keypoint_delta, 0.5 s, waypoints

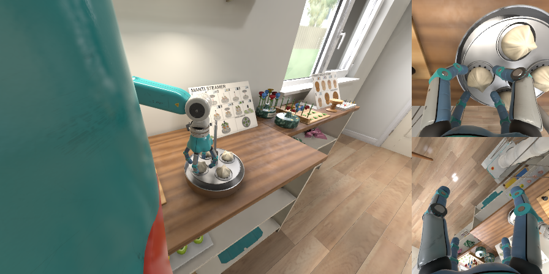R 328 -77 15, 0 100 0, -50 0 87, 126, tips 0 -73 123, 72 0 123, 0 72 123, -72 0 123. L -19 342 371, 0 100 1, 29 0 96, 60, tips 0 37 123, 37 0 123, 0 -37 123, -36 0 123. Base. Head 60 32. Camera 428, 0 53 85, 100 0 0

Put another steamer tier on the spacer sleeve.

R499499500501500500501501500 L450460510481500508519500492t500500500i499500500m500500500r501500500 B501500500 E499500
